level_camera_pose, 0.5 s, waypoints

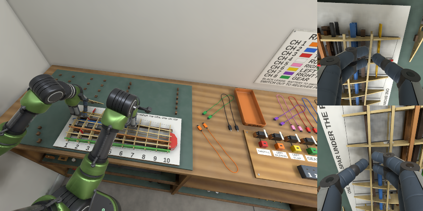R -95 576 355, -1 100 0, -13 0 -99, 6, tips 0 -12 145, 12 11 146, -12 11 146. L -340 573 403, -1 100 0, 19 0 98, 6, tips 0 12 145, 12 -11 146, -12 -11 146. Base. Camera 650, 3 79 62, 100 -4 0
R476644339499600500487500401006t500500500i500500500m500500500 L415643351499600500519500598006t500500500i500500500m500500500 B500500500

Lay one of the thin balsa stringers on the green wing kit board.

R476648339499600501486501401006 L415648351499600500519500598006
